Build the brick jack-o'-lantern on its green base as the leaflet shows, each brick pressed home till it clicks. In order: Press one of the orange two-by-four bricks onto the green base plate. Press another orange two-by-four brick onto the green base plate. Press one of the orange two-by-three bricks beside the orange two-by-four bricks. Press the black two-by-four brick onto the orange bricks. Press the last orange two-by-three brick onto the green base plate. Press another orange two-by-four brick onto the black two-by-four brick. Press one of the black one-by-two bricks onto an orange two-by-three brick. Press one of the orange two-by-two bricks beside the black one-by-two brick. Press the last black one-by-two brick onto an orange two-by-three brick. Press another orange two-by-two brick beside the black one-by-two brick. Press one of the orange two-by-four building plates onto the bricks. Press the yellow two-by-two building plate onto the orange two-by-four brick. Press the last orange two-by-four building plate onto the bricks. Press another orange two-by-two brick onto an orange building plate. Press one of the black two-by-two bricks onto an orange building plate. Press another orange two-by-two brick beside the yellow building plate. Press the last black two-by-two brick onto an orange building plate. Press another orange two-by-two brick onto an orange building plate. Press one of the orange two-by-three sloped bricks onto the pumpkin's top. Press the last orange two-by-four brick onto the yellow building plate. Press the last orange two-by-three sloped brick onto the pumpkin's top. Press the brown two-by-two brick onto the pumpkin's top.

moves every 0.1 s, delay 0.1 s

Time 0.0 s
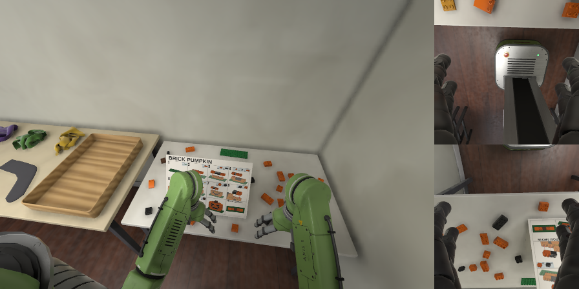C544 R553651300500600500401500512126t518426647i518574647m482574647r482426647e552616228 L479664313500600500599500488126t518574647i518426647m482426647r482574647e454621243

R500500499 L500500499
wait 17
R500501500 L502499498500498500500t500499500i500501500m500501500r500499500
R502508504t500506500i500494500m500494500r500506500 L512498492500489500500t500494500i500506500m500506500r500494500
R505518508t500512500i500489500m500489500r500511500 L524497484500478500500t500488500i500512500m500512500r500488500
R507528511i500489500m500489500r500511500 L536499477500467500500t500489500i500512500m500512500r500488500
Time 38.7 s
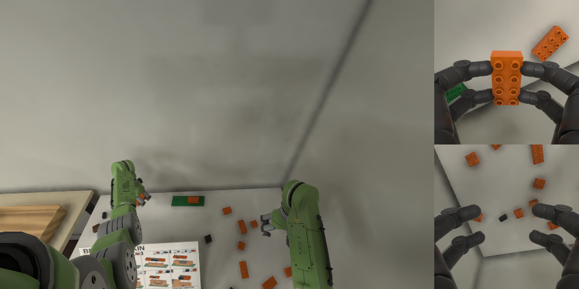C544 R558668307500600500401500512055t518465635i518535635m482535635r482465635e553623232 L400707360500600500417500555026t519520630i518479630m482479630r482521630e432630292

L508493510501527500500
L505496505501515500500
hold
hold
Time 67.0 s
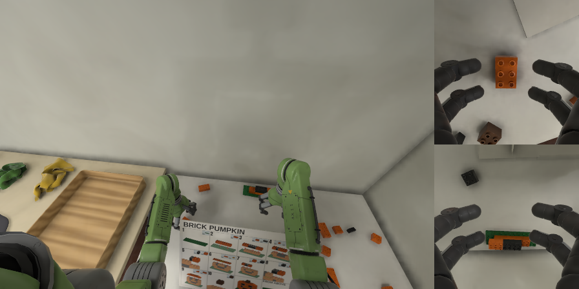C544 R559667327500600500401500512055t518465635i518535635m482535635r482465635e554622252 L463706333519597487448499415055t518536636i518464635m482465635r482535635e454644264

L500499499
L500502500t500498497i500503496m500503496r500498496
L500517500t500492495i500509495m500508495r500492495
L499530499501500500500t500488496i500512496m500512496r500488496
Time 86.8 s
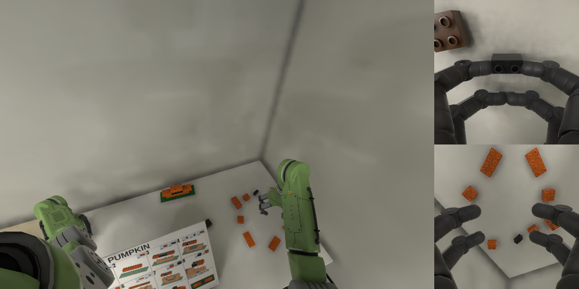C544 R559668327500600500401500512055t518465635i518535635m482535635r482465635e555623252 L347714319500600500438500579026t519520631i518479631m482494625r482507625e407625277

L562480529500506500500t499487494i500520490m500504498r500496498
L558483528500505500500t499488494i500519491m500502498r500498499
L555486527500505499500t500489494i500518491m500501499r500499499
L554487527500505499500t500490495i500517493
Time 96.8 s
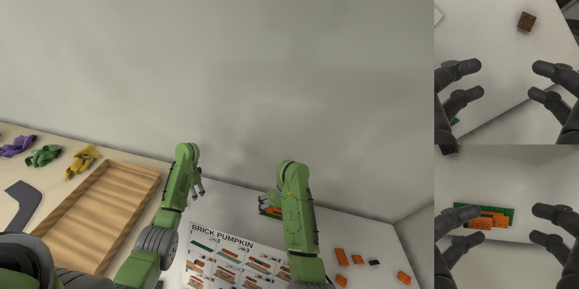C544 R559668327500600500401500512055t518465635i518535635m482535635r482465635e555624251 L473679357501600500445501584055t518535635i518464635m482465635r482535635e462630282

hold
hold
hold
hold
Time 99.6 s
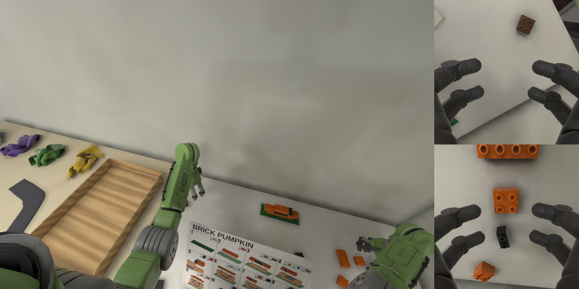C544 R658710295500600500508500600055t518465635i518535635m482535635r482465635e593631256 L472679357500600500445500584055t518535635i518464635m482465635r482535635e460630282

R499506499t500505495i500494495m500494495r500506495
R497518500t500511495i500489495m500489495r500511495
R496521500500499500500t500511496i500488496m500488496r500512496
R497513500t500507499i500490499m500490499r500510499
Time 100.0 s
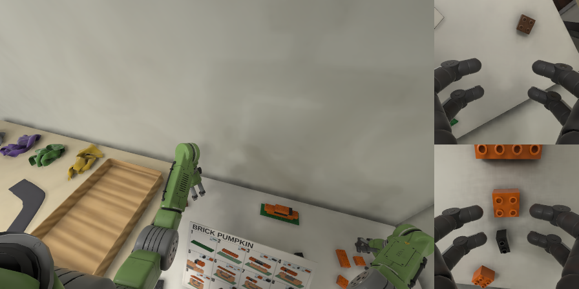C544 R658714295500600500509500600045t518470631i518531632m482531632r482469632e594631257 L472679358500600500445500584055t518535635i518464635m482465635r482535635e460630282

R499504500i500489500m500489500r500511500
Rt500503500i500495500m500495500r500505500
Rt500501500i500501500m500495500r500505500
Rt500502499i500496498m500497498r500503498
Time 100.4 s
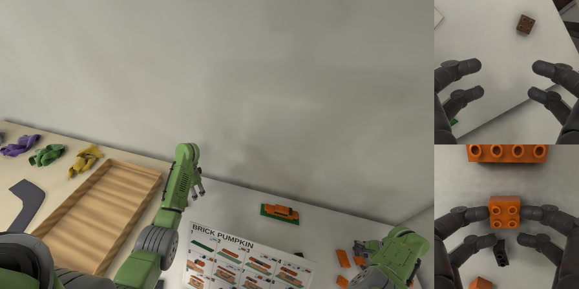C544 R657717295500600500508500600029t518476631i518520631m482519631r482481631e595631257 L472679357500600500445500584055t518535635i518464635m482465635r482535635e460630282

R499497499t500507496i500486493m500489494r500511494
R499491499t500512494i500478488m500483489r500517489
R488480509500501499500t500514493i500478487m500483489r500517489
R468469526500503499500t500516493i500477488m500487494r500513494
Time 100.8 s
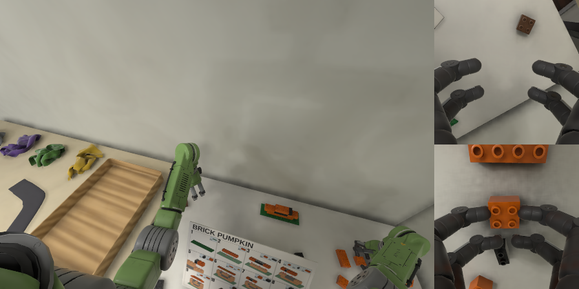C544 R657716295499600500508500600026t518477630i518519630m482509626r482491626e594631257 L472679357500600500445500584055t518535635i518464635m482465635r482535635e460630282

R454467537500505500500
R451474540500505501500t500516492i500476487m500490496
R453482539500504501500t500515493i500477487r500509495
R454486538500504501500t500513494i500479489m500493496r500507496
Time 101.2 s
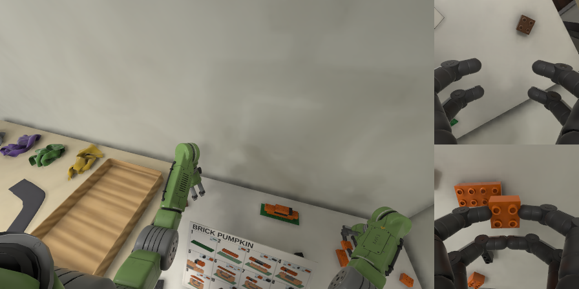C544 R642704308501600500513500599026t518478630i518519631m482506626r482494626e583634258 L472679358500600500445500584055t518535635i518464635m482465635r482535635e460630283

R454488538500505501500t500511495i500481491m500495497r500505497
R454491538500505501500t500510495i500483492m500497498r500503498
R454493539500505500500t500509496i500484493m500498499r500502499
R452494539501504500500i500485493m500499499r500501499
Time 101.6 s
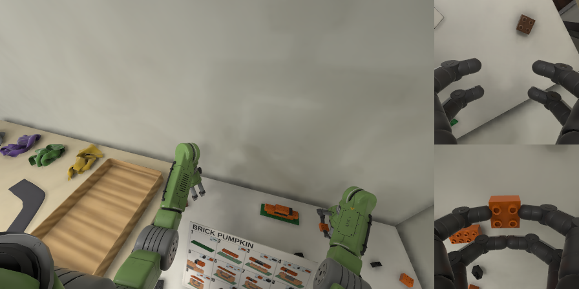C544 R622699324500600499520500598026t518478631i518520631m482506626r482494626e575634263 L472679357500600500445500584055t518535635i518464635m482465635r482535635e460630282

R456497535501504501500t500508497i500486494m500499500r500501500
R465500529501503501500m500500501
R476502519501502501500i500487494r500500501
R489503508t500508496
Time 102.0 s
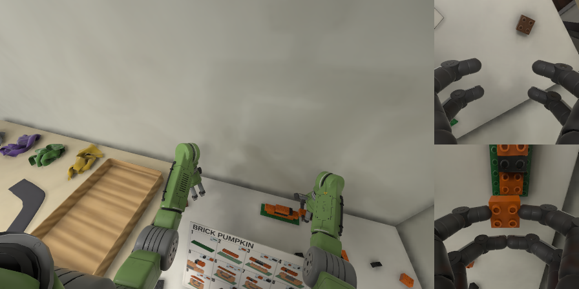C544 R604698339500600499526500597026t518478631i518520631m482507627r482493627e571633270 L472679357500600500445500584055t518535635i518464635m482465635r482535635e461630282

R498502501i500488495
R501501498500500500500t500507497m500501500r500499500
hold
Ri500489495
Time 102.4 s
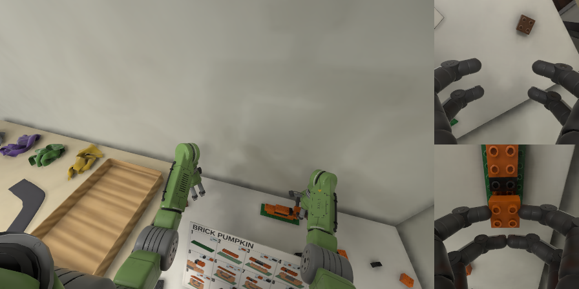C544 R602700342500600500527500596026t518478631i518520631m482507627r482493627e570633271 L472679357500600500445500584055t518535635i518464635m482465635r482535635e460630282

hold
Rt500508496i500488494m500499499r500501499
R499500499i500487494
R498504499
R497509498m500499499r500501499
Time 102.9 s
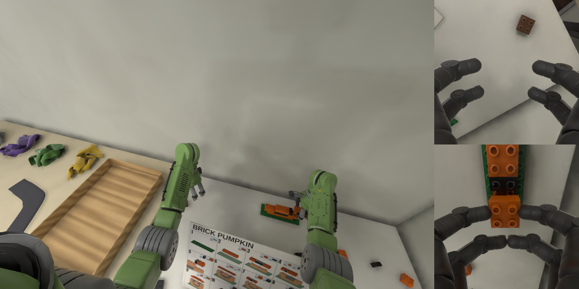C544 R602700342500600500527500596026t518478631i518520631m482508627r482492627e570633271 L472679357500600500445500584055t518535635i518464635m482465635r482535635e460630282

R497510499t500509496i500486494
R498509500
R499506500m500499500r500501500
R499504499
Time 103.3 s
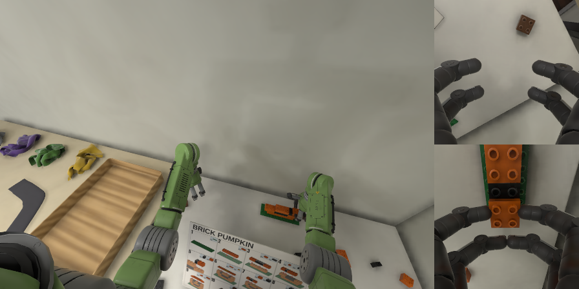C544 R601704342500600500527500596026t518478631i518520631m482507626r482493626e570633271 L472679357500600500445500584055t518535635i518464635m482465635r482535635e460630282

R498508498501500500500
R499511498
R499510497
Rm500498499r500502499
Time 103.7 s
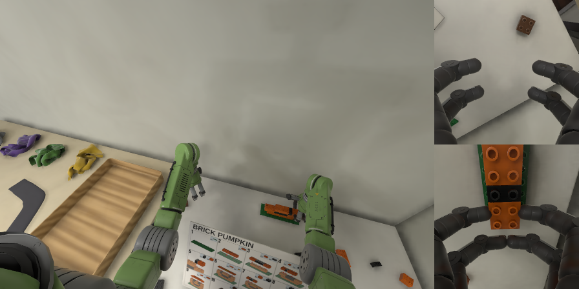C544 R601707342500600501527499596026t518478630i518519631m482507627r482493627e570634272 L472679358500600500445500584055t518535635i518464635m482465635r482535635e461630283

Rt500510496i500484493m500497498r500503498
Rm500496498r500504498
Rt500508498i500487496m500497499r500503499
R499503498t500503500i500495499m500499500r500501500
R499500498500500500500t500499500i500500501m500501500r500499500
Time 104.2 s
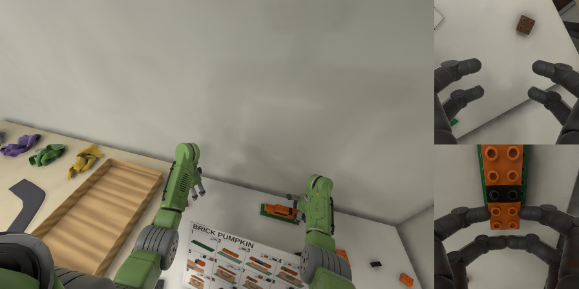C544 R601707342500600501527499596026t518478629i518519630m482506626r482494626e570634272 L472679358500600500445500584055t518535635i518464635m482465635r482535635e461630283

R499500499i500501500m500502500r500498500
Rt500498500i500502500m500503500r500497500
R499499499t500498500i500502500m500503500r500497500
R499496498t500495502i500506500m500508501r500492501
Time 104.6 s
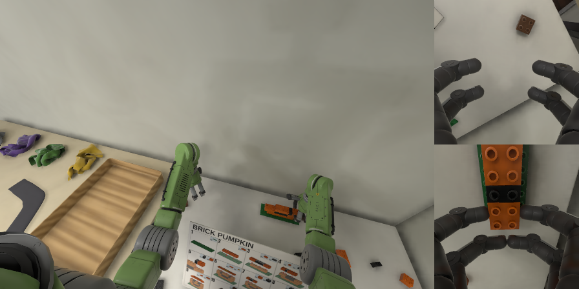C544 R601707342499600501527499596030t518476630i518521631m482508627r482492627e570634271 L472679357500600500445500584055t518535635i518464635m482465635r482535635e460630282

R499486499t500491501i500511500m500518503r500482503
R503477497500498499500t500489505i500515506m500523507r500477507
R519478486500485499500t500492506i500510505m500519507r500481507
R536485474500470500500t500498503i500505503m500512505r500488505
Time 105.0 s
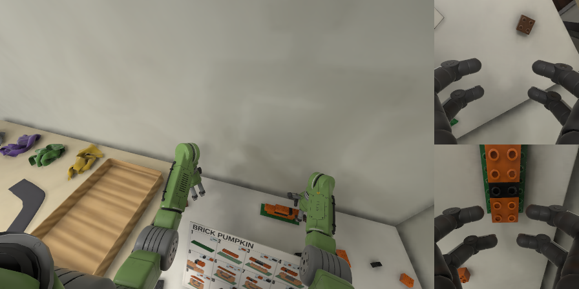C544 R601702341500600501526499597048t518467632i518531632m482523630r482477630e569634270 L472679357500600500445500584055t518535635i518464635m482465635r482535635e460630282

R546492468499462500500t500501501
R550498466499460500500
R550503465499459500500t500501499e520491493 Le500501501
R549504466499459499500
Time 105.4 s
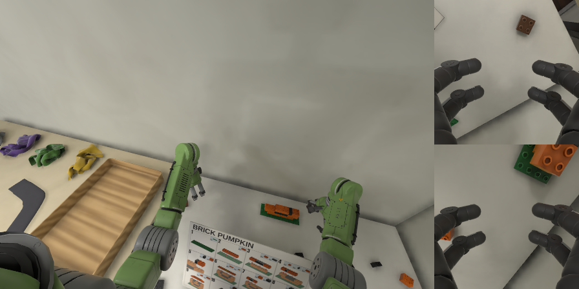C544 R619698330499600501476499597055t518465635i518536635m482535635r482465635e575633265 L472679357500600500445500584055t518535635i518464635m482465635r482535635e460630282

R548505466499459498500t500499500
R548507466500459499500
R548509467500460499500
R548511466500460499500
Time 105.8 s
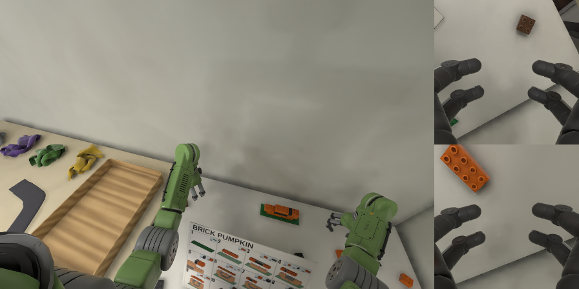C544 R640701316499600501425499566055t518465635i518536635m482535635r482465635e585630262 L472679357500600500445500584055t518535635i518464635m482465635r482535635e460631282

R547513467500460499500
R545514468500462499500
R538513473500468498500
R529511479500475498500
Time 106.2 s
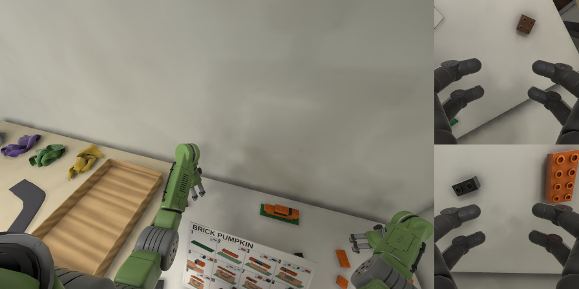C544 R660707302498600500401498515056t518464635i518536635m482535635r482465635e598624261 L472679357500600500445500584055t518535635i518464635m482465635r482535635e460631282

R515506489500486498500
R505501496500495499500
hold
hold
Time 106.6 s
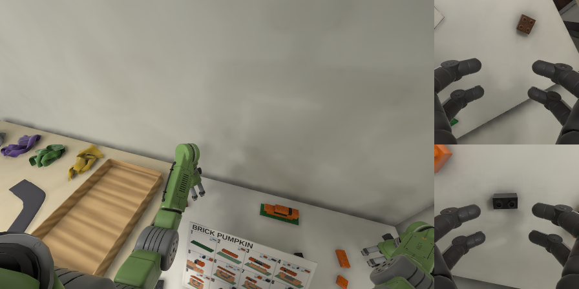C544 R668711297499600500400499491056t518464635i518536635m482535635r482465635e605620261 L472679357500600500445500584055t518535635i518464635m482465635r482535635e460631282

hold
hold
R499499500
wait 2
R499498500
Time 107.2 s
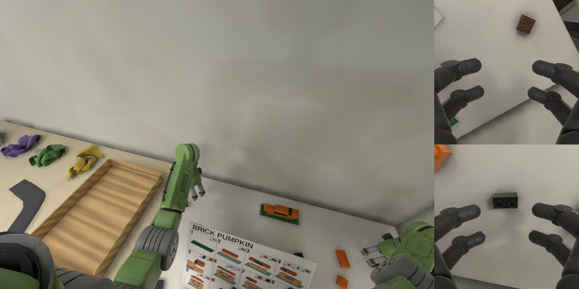C544 R669711297500600500400500491056t518464635i518536635m482535635r482465635e605620262 L472679357500600500445500584055t518535635i518464635m482465635r482535635e460631282

hold
hold
R498512500500501499500t500506496i500494496m500495496r500505496
R498523500500502499500t500512496i500489496m500489496r500511496
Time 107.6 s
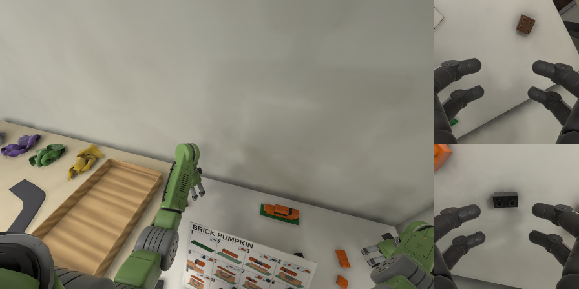C544 R669711297500600500400500491055t518464635i518536635m482535635r482465635e606620262 L472679357500600500445500584055t518535635i518464635m482465635r482535635e460631282

R497519500t500511496i500488496m500489496r500511496
R499508500t500507498i500491498m500491498r500509498
Ri500490499m500490499r500510499
Rt500504500i500495500m500495500r500505500
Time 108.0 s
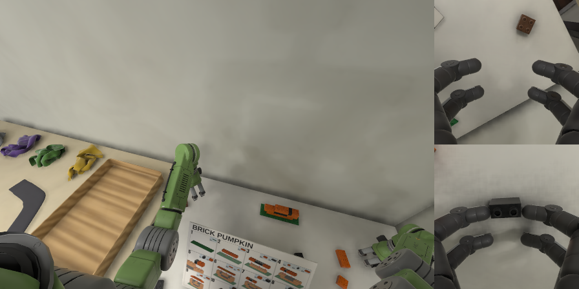C544 R668718297500600500400500493032t518476631i518523631m482523631r482477630e609618264 L472679357500600500445500584055t518535635i518464635m482465635r482535635e460631282

Rt500501500i500499500m500495500r500505500
Rt500499499i500501499m500495500r500505500
R498493499t500504498i500490496m500493497r500507497
R495486501500499500500t500509495i500482491m500486492r500514492
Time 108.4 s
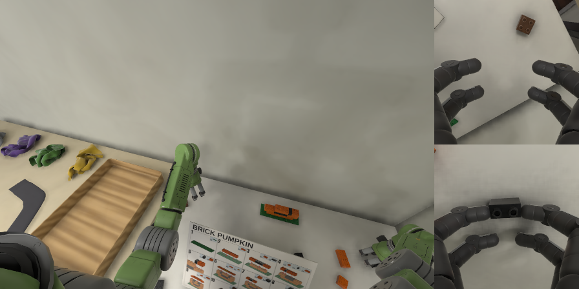C544 R669718297500600500400500493030t518476631i518522631m482516630r482484630e609618264 L472679357500600500445500584055t518535635i518464635m482465635r482535635e460631282

R477481511500493500500t500514493i500477487m500482488r500518488e470524495
R457479522500486500500t500514493i500479489m500487492r500513492
R446479527500482500500t500517493i500476488m500490496r500510496
R445480529500481500500
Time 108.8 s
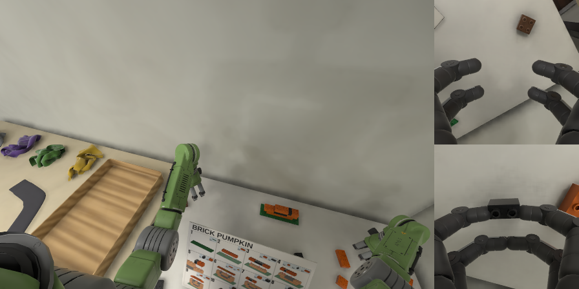C544 R657710304501600500402501479026t518477630i518519630m482507624r482493624e596627261 L472679357500600500445500584055t518535635i518464635m482465635r482535635e460631282

R445483529499481501500i500476487
R445485529499482501500t500514493i500478488m500492496r500508496
R445485529500482501500t500512494i500481490m500494497r500506497
R445486529500481501500t500510495i500483492m500497498r500503498
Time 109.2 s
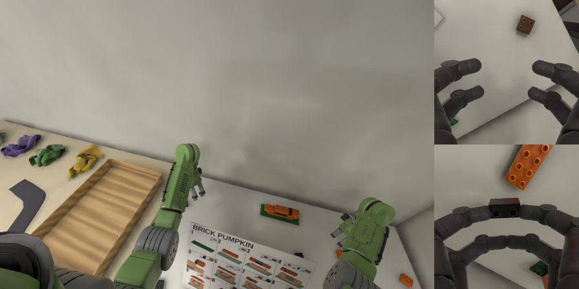C544 R634703316501600500411501454026t518478631i518519631m482506626r482494626e582632261 L472679357500600500445500584055t518535635i518464635m482465635r482535635e460631282

R445487529500481501500t500509496i500485493m500498499r500502499
R444488529500481501500t500508496i500486494m500499500r500501500
R444488529500481501500i500487494m500501500r500499500
R444490529500481501500t500507497i500488495
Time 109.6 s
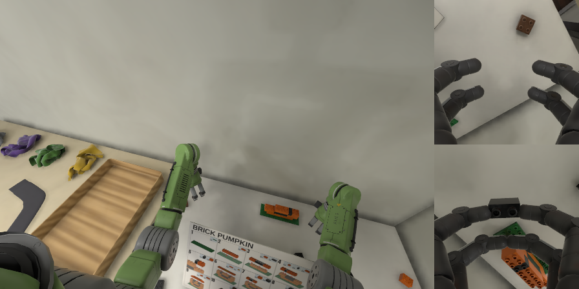C544 R611698328501600500427501432026t518477631i518519632m482507627r482493627e571633262 L472679357500600500445500584055t518535635i518464635m482465635r482535635e460631282

R445492530500481501500i500489495m500501500r500499500
R445496529500481501500
R445499530500481501500
R445504529500481501500t500508496i500488494
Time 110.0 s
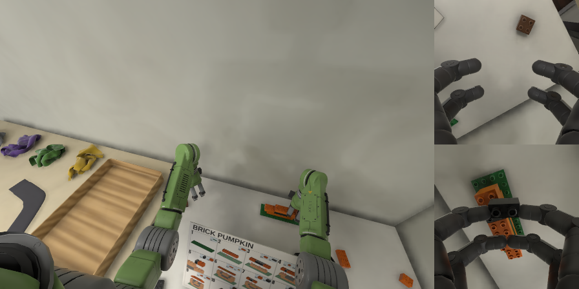C544 R588696341501600500449500414026t518477631i518519632m482508627r482492627e564632266 L472679357500600500445500584055t518535635i518464635m482465635r482535635e460631282

R450507526501483501500m500499500r500501500
R459509521501486501500
R473508513501491501500i500487494
R488506506
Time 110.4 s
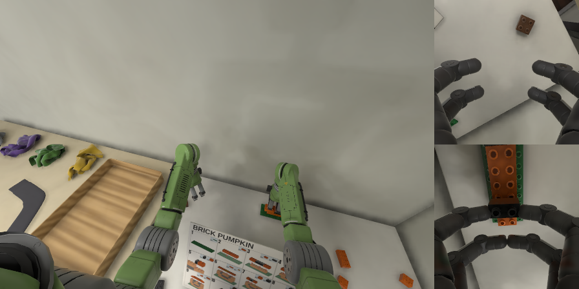C544 R569699351501600499470499405026t518477631i518519632m482507627r482493627e559630274 L472679357500600500445500584055t518535635i518464635m482465635r482535635e461631282

R498504500
R501501499
hold
hold
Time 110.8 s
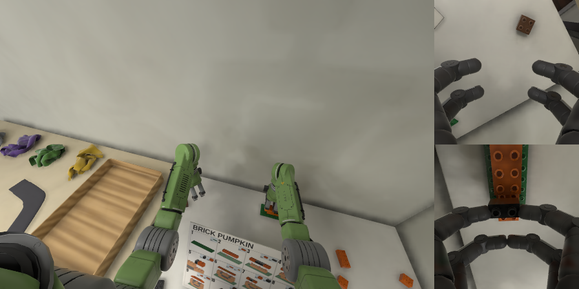C544 R567701352500600500471500404026t518477631i518519632m482507627r482493627e557630275 L472679357500600500445500584055t518535635i518464635m482465635r482535635e460631282

hold
Ri500488495
hold
R500500498
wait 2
R500499499
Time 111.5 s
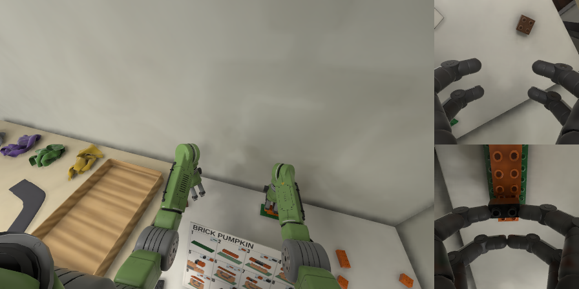C544 R567701351500600500471500404026t518477631i518519632m482507627r482493627e558631275 L472679357500600500445500584055t518535635i518464635m482465635r482535635e460631282

hold
R500502498
R499506497500501500500
R500509497
R501509498
R501507498
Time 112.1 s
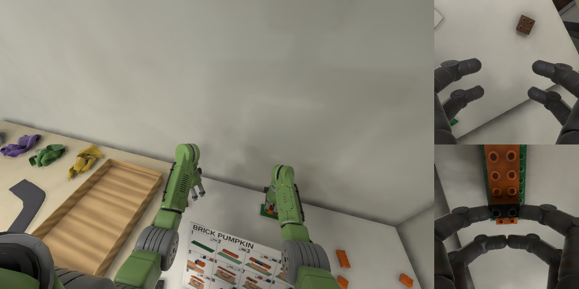C544 R567703351500600500471500404026t518477631i518519632m482507627r482493627e558631274 L472679357500600500445500584055t518535635i518464635m482465635r482535635e460631282

R501506498
R500505499
R500507498
R500507498
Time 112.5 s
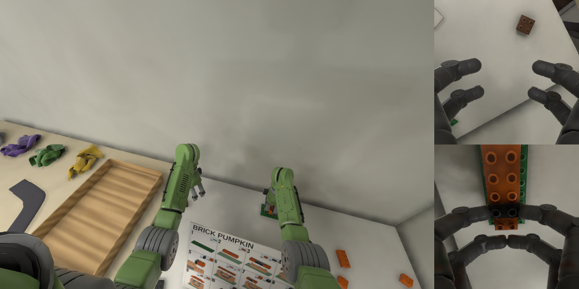C544 R567706351500600500470500404026t518477631i518519632m482507627r482493627e558632275 L472679357500600500445500584055t518535635i518464635m482465635r482535635e460631282

R500506498
hold
Rt500509497i500487494m500499499r500501499
Ri500486494m500498499r500502499
R500502498t500505498i500492497m500499499r500501499
R500501499t500499500i500499500m500500501r500500501
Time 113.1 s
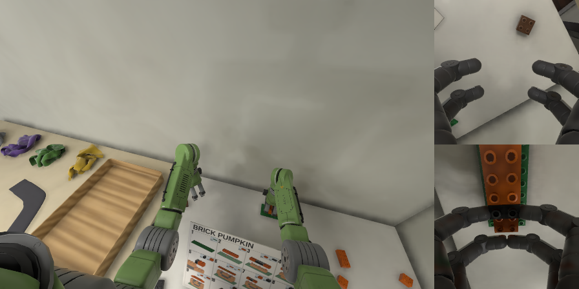C544 R568707351501600500470500404026t518477630i518519631m482507627r482493627e558632275 L472679358500600500445500584055t518535635i518464635m482465635r482535635e461631283

R500500499500500500500i500501500m500501500r500499500
Rt500498500i500501500m500502500r500498500
R500499499t500498500i500502500m500503500r500497500
Rt500497500i500502500m500504500r500496500
R500492499t500493500i500508500m500515502r500485502
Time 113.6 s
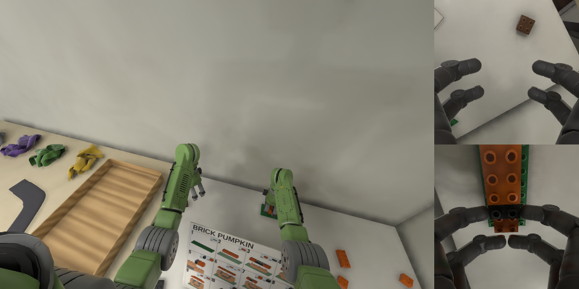C544 R567707351501600500470500404031t518475630i518522631m482509627r482491627e558632275 L472679357500600500445500584055t518535635i518464635m482465635r482535635e460631282

R500481499t500491502i500513502m500520503r500480503
R507471491500507500500t500489507i500514506m500522507r500478507
R520465476500518500500t500495505i500508504r500485507
R531466463499528500500m500509505r500491505
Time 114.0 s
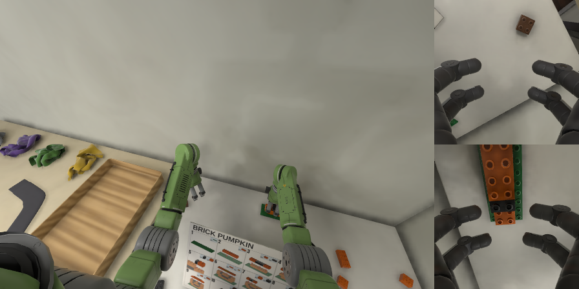C544 R570699348501600500464501407055t518464635i518535635m482530632r482470632e558632272 L472679357500600500445501584055t518535635i518464635m482465635r482535635e461631282

R538472456499534500500
R541481453499537500500t500501499
R542490452499538500500
R542498452499538500500
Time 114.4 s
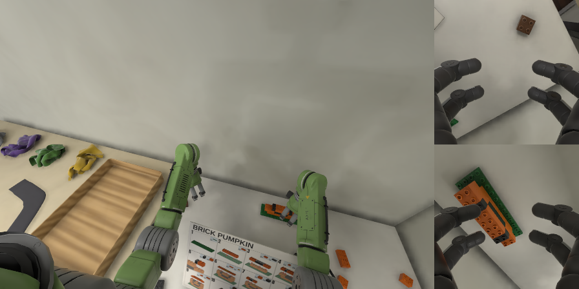C544 R586688331500600501424501435055t518465636i518536636m482535635r482465635e560634259 L472679357500600500445500584055t518535635i518464635m482465635r482535635e460631282

R542504452499538500500
R542509452499538500500
R542514451499538500500
R541518451499537500500
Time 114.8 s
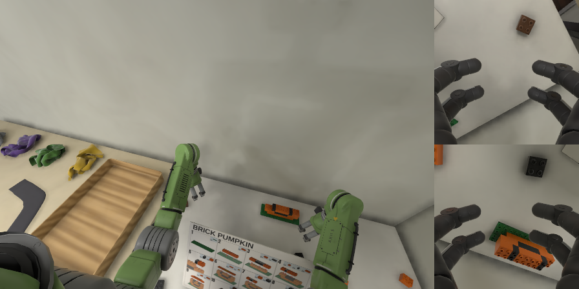C544 R604690311500600501401500485055t518465635i518536636m482535636r482465635e562637247 L472679357500600500445501584055t518535635i518464635m482465635r482535635e460631282

R540521453499536499500
R539525454499536499500
R538529456499535499500
R533530461499531499500
